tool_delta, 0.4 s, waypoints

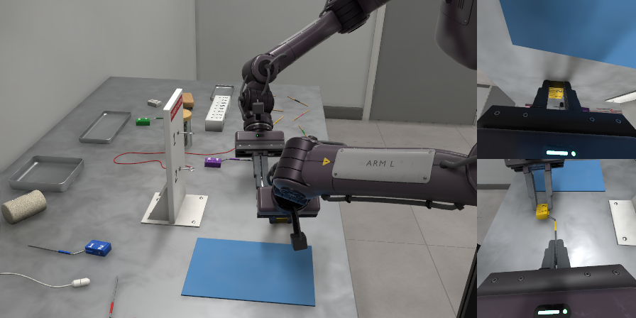R 61 533 942, 5 64 -77, -100 0 -6, 2. L 96 545 826, -3 77 64, -100 0 -4, 24. Base. Camera 563, 1 45 89, 100 -2 0

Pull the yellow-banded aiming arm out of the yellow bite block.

R501511499496499500498 L500500500500500500476 B500500500
